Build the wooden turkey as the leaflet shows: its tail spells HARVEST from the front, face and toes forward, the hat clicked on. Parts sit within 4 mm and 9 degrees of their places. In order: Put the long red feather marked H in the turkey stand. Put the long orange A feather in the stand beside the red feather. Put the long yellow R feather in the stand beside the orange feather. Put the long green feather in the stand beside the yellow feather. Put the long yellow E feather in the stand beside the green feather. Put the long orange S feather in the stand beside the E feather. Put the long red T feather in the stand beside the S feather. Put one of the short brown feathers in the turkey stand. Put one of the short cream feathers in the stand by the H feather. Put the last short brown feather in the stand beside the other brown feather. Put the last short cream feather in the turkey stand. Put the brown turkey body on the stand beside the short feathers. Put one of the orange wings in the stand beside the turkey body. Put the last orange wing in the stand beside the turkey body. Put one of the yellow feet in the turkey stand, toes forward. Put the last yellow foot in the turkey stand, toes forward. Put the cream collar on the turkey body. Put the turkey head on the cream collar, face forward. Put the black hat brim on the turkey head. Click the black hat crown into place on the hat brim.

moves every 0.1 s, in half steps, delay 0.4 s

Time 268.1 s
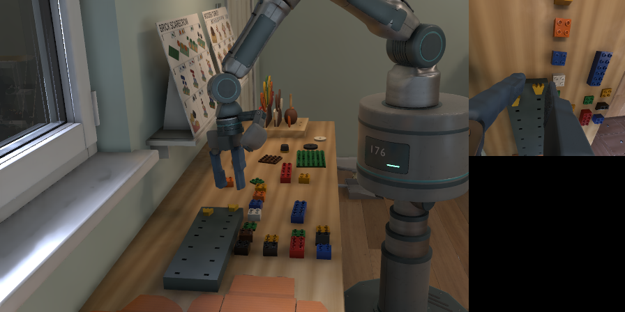C519 R496622558511599488590485458039e550490594

hold
hold
hold
hold
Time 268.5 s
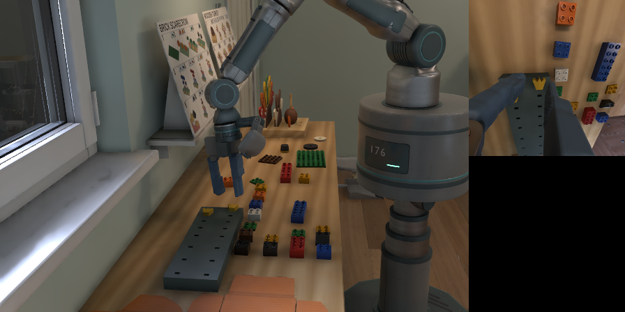C519 R496624555511599488590485458039e550493592

R505498503
hold
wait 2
R504504500
R504510500
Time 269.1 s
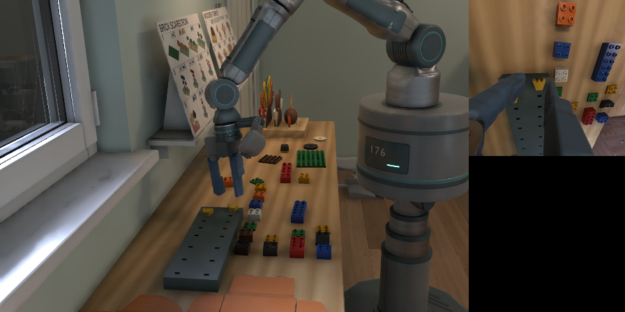C519 R496624556511599488590485458039e550492592

R506520499
R505526496
R504528498
R501524498
R500516500
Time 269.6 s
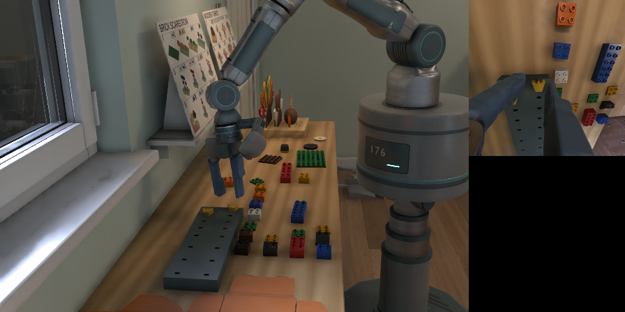C519 R496626556511599488590485458039e549494592

R500508500
R502504501
hold
hold
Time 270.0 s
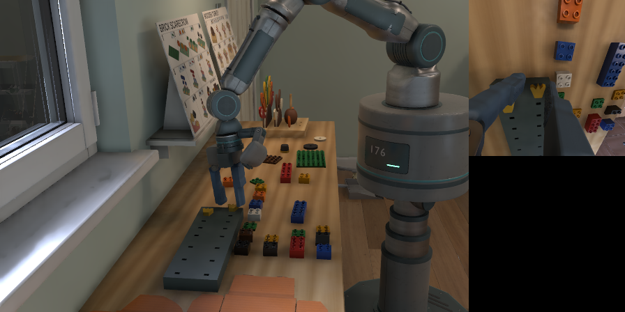C519 R496632555511599488590485458039e547498591

R504500500498500499483
hold
hold
hold
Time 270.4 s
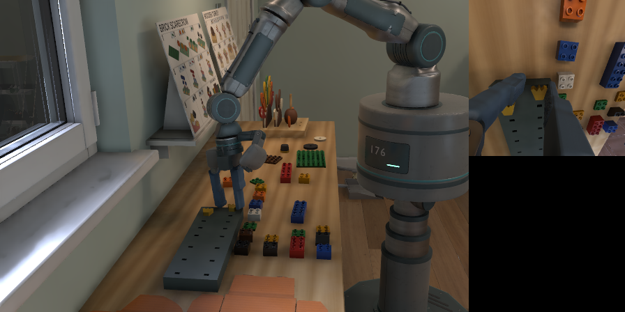C519 R496633555510599488590485458039e547498591

hold
hold
R503498499500500500495
hold
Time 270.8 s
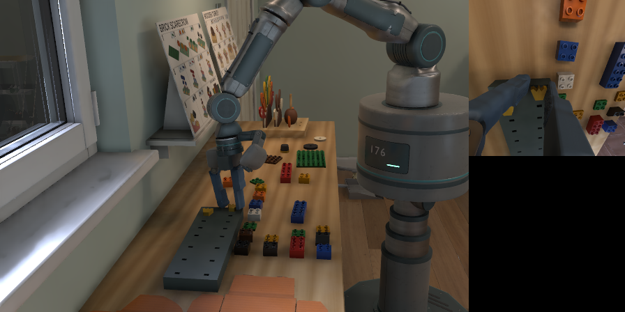C519 R496633555511599487590485458026e547498591

hold
R503488499
R502476501
R503464502
R505456508
R512456526
R522462549
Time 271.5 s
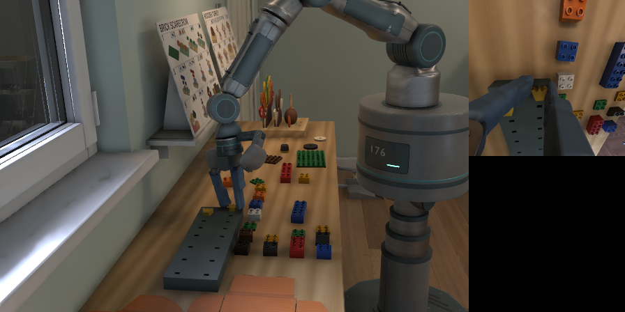C519 R496632555511599487589484458026e548497591

R531470575
R539476594
R544484604
R545488607503502499500
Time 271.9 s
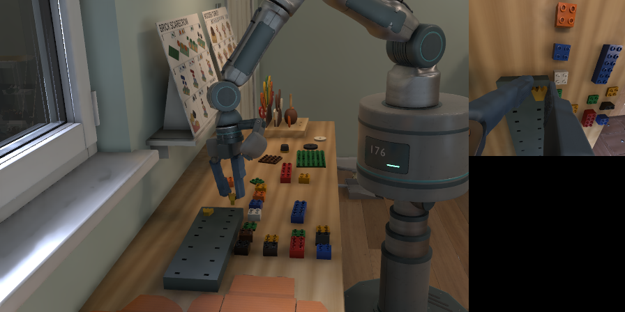C519 R498624559511599487590485458026e551489595

R545492607503506499500
R545492607503512499500
R544494609504522500500
R545496610504530500500
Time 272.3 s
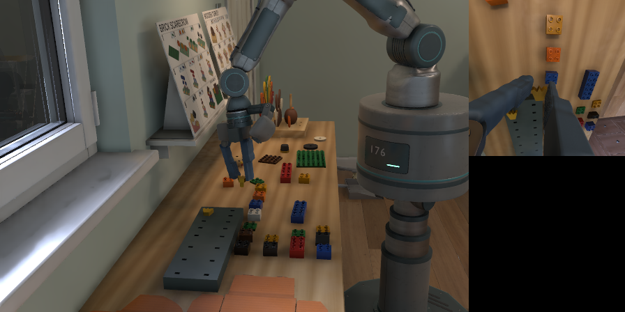C519 R505620578511598486589485458026e554479607

R545498610506532499500
R544500609506532499500
R544502609504534500500
R544502609504534500500
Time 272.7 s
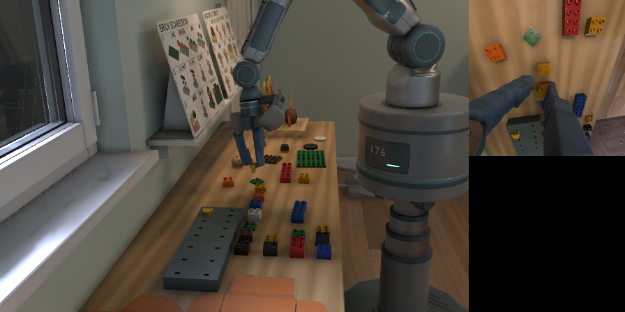C519 R514619601509599487584485448026e557472620

R544500609504534500500
R544500609504532500500
R544502609504534500500
R544504609504534500500
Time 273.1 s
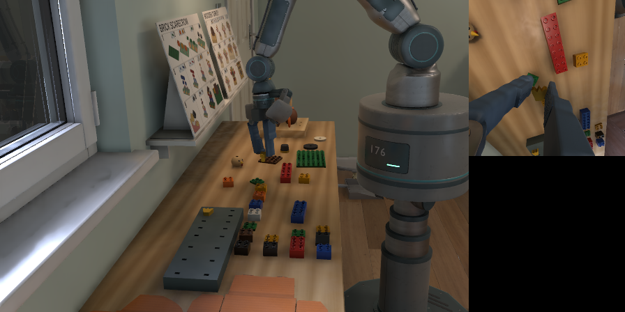C519 R523619624505599487569487429026e560469634

R544504609503534502500
R542502611503534502500
R544502609502534501500
R542502611503534499500
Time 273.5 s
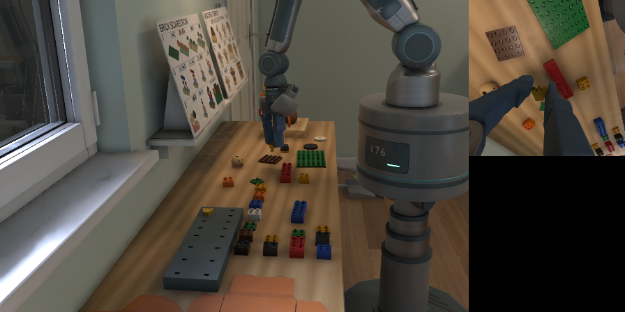C519 R532620646502599487550488414026e564467648

R542504611503532499500
R542504611502532501500
R542502611500534500500
R540502611500534500500
